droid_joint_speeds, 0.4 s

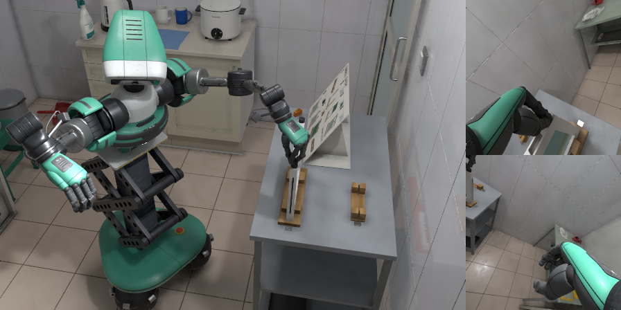R joints 132 56 -58 44 -104 107 155, 525 -523 1215, 1 0 -100, 97 25 1, 30, tips 15 25 125, 21 69 125, 4 69 126, -13 70 121, -27 72 109. L joints 115 19 -75 54 67 -79 34, 723 115 1061, 2 -1 -100, -100 1 -2, 0, tips 14 -40 125, 23 -46 124, 6 -47 123, -10 -41 60, -21 -40 54. Torso joints 162. Base. Camera 1409 -935 2049, -53 59 -61, 75 66 -1

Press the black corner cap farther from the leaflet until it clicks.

[0.00, 0.01, 0.00, 0.02, 0.01, 0.01, 0.00, 0.69, 0.000, 0.000, 0.000, 0.000, 0.000, 0.000, 0.000, 0.000, 0.000, 0.000, 0.000, 0.000, 0.000, 0.000, 0.000, 0.08, -0.06, 0.04, -0.11, 0.02, -0.07, -0.06, 0.81, -0.002, 0.062, 0.010, 0.007, -0.055, 0.006, 0.003, -0.054, 0.005, 0.000, 0.002, 0.009, -0.001, 0.003, 0.006, 0.000, 0.000, 0.000, 0.000]
